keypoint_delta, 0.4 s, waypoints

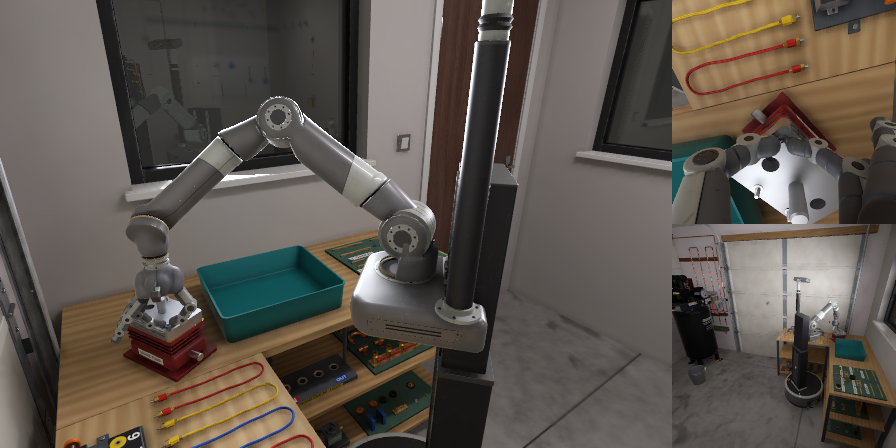R -440 602 845, 0 100 -1, -96 0 -28, 7, tips 0 -16 159, 30 114 165, 0 13 160, -30 114 165. Base. Camera 753, 0 35 94, 100 0 0

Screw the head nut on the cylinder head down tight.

R499500500487501510516501491t500505499i500511491m500497499r500511491 B500500500
